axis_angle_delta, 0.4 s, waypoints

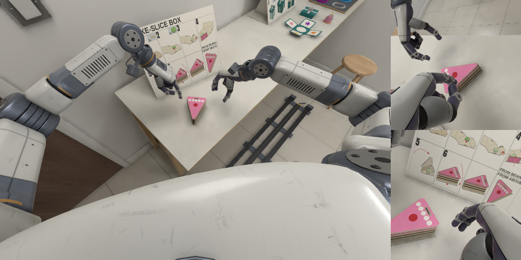R 511 -222 910, -14 27 -95, 97 24 -7, 62, tips 15 8 124, 24 85 126, 6 86 126, -10 40 66, -21 39 59. L 535 8 946, 3 20 -98, 14 97 21, 0, tips 33 -78 95, 29 -110 122, 5 -40 64, -10 -37 59, -22 -37 55. Base. Head -14 62. Camera 112 -15 1393, 46 -11 -88, -24 -97 0

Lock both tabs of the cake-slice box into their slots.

done
